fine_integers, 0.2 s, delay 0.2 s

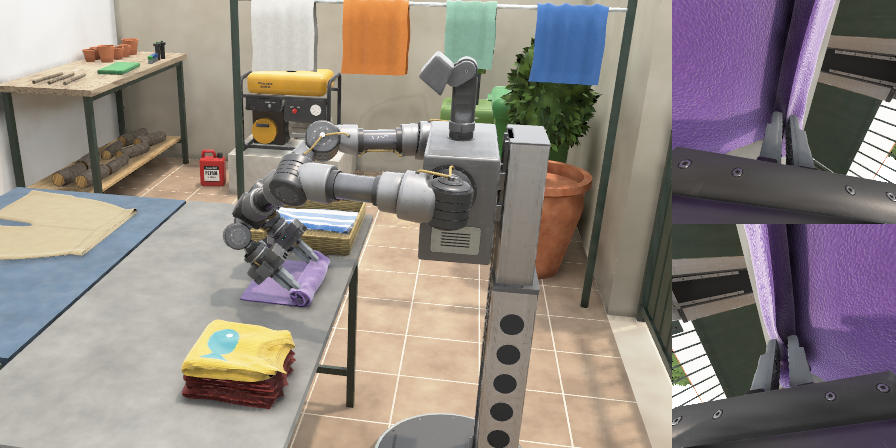R 454 -97 39, -76 5 -65, 65 5 -76, 11. L 466 89 39, -73 -5 -68, -68 5 73, 6. Base. Camera 62 1799 923, 16 -92 -37, -98 -17 1
45403,-9750,3888,-16677,-17137,7124,1124,46637,8869,3877,16936,-17406,-6873,649,0,0,0

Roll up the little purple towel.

44406,-9707,4003,-16306,-16964,7476,718,45846,8999,3822,16700,-17274,-7025,615,0,0,-2
